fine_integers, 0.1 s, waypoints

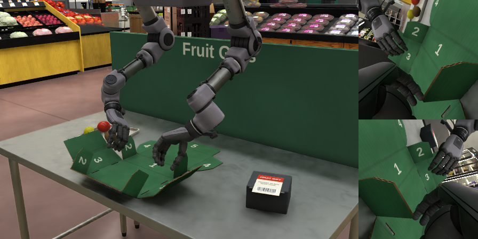R 195 -127 868, 53 6 -85, -2 100 6, 34, tips 15 22 124, 23 71 125, 5 71 125, -13 72 121, -33 72 109. L 180 139 868, 54 0 -84, -9 99 -5, 34, tips 15 -22 124, 23 -71 125, 5 -71 125, -13 -71 121, -33 -72 110. Base. Camera 1047 1014 1423, -69 -65 -31, -68 73 -2
19493,-12664,86839,-65,25825,855,3435,1502,2161,12430,2263,7090,12524,500,7103,12504,-1298,7158,12134,-3325,7176,10938,18016,13893,86790,-1326,25735,-345,3385,1482,-2193,12422,2260,-7055,12491,500,-7101,12506,-1293,-7107,12121,-3328,-7193,10976,0,0,0

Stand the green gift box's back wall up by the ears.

17361,-12979,86571,-25,26256,850,3371,1489,2247,12428,2279,7104,12523,500,7137,12482,-1318,7173,12132,-3341,7199,10938,15959,14253,86511,-1369,26166,-355,3481,1487,-2173,12430,2258,-7074,12489,500,-7118,12504,-1313,-7123,12117,-3325,-7228,10976,51,16,0
